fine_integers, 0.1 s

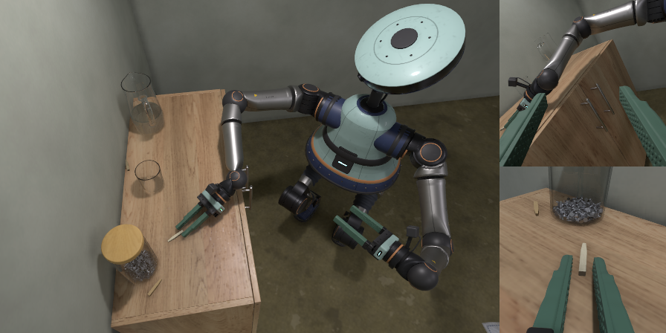R 713 -278 14, 92 -22 -31, -23 -97 0, 22. L 439 113 129, -23 -97 -7, -88 24 -40, 80. Camera 938 129 917, -49 -34 -80, -59 81 1
71259,-27828,1413,24269,-2884,17523,2200,43901,11260,12932,8108,-16280,13019,8000

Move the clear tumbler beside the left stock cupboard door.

71414,-27841,1044,24286,-2875,17503,2200,43894,11270,12940,8108,-16282,13021,8000
